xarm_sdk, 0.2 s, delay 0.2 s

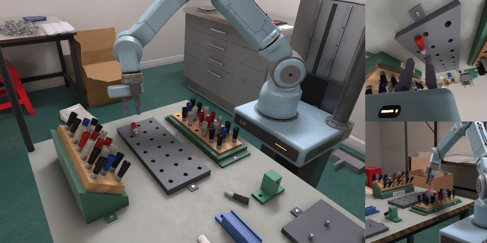R 578 -152 883, 8 30 -95, -97 23 0, 25. Base. Camera 879 525 1307, -49 -69 -53, -83 56 3
arm.set_servo_cartesian([577.8, -152.5, 883.1, -179.8, 18.0, -103.5])
arm.set_gripper_position(296)
base.move(0.0, 0.0, 0.0)

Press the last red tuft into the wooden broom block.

arm.set_servo_cartesian([579.1, -146.2, 863.1, -179.9, 18.0, -103.5])
base.move(0.0, -0.1, 0.0)
